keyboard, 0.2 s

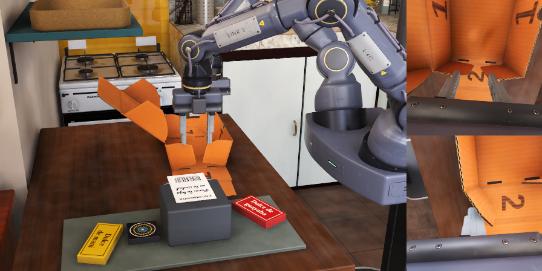R 20 505 1399, 3 99 -14, -99 1 -15, 0. L -19 456 1129, -2 100 0, 99 2 15, 51. Base. Camera 540, 0 37 93, 100 1 0

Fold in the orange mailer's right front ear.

R> a23 r1 s12
